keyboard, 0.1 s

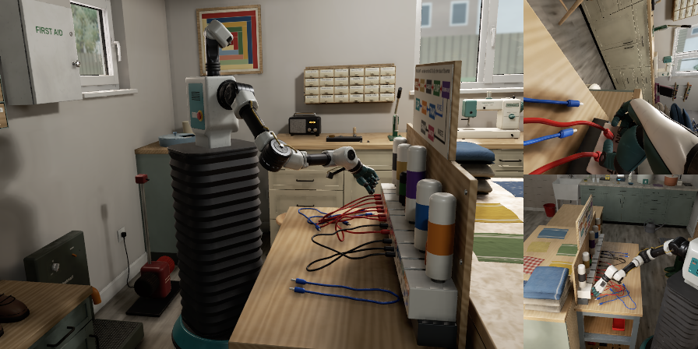R 455 502 1774, 55 78 -30, 36 11 93, 14, tips 17 27 107, 17 67 108, 7 44 74, -10 41 65, -22 39 60. Base. Camera 593, -1 22 98, 100 4 0

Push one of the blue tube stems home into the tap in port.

> a6 r6 w6 q1 j1 x1
